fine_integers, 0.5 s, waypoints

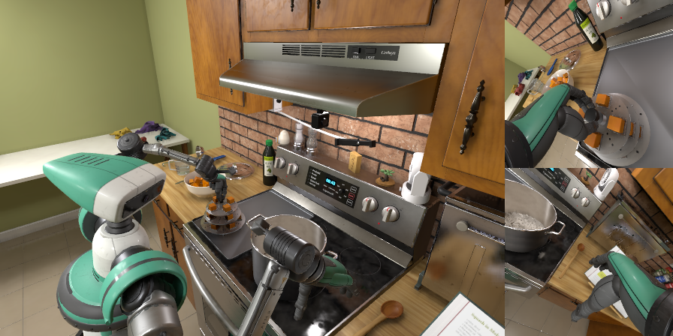R 329 -497 284, 0 0 -100, 100 0 0, 96, tips 15 -12 123, 21 106 124, 4 106 125, -13 107 122, -28 104 102. L 477 201 146, 0 -1 -100, -73 -68 1, 23, tips 16 -27 124, 24 -66 125, 6 -65 125, -10 -40 58, -21 -40 52. Base. Camera -18 -777 784, 51 75 -42, 82 -57 -3
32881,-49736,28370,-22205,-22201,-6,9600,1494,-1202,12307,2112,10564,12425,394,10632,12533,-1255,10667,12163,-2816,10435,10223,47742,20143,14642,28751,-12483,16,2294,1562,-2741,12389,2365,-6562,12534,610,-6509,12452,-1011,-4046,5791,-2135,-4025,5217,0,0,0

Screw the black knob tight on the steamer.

32947,-49692,28398,-22213,-22207,12,9600,1492,-1200,12307,2112,10562,12425,393,10631,12533,-1256,10666,12164,-2816,10434,10224,47659,20174,14330,17826,-25811,-42,810,1564,-4172,11999,2245,-5693,12330,591,-5962,12259,-1036,-4193,5648,-2113,-4079,5160,0,-4,0
